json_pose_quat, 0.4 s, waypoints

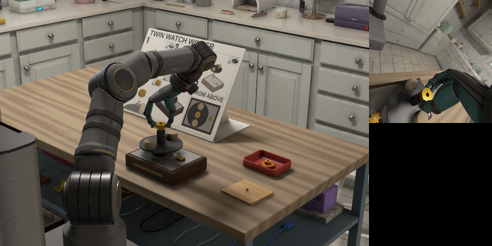R 471 211 130, 0 0 -100, -54 84 0, 28, tips 13 19 105, 20 59 105, 6 59 105. Base. Camera -614 -857 732, 69 62 -37, 67 -74 0
{"arm": {"position": [0.471, 0.211, 0.130], "rotation": [0.002, -0.282, 0.959, 0.001], "gripper": 0.028, "thumb": [0.013, 0.019, 0.105], "index": [0.020, 0.059, 0.105], "middle": [0.006, 0.059, 0.105]}, "base": [0.000, 0.000, 0.000]}

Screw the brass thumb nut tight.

{"arm": {"position": [0.470, 0.211, 0.130], "rotation": [0.001, -0.067, 0.998, 0.000], "gripper": 0.007, "thumb": [0.017, 0.051, 0.092], "index": [0.018, 0.044, 0.101], "middle": [0.005, 0.045, 0.099]}}
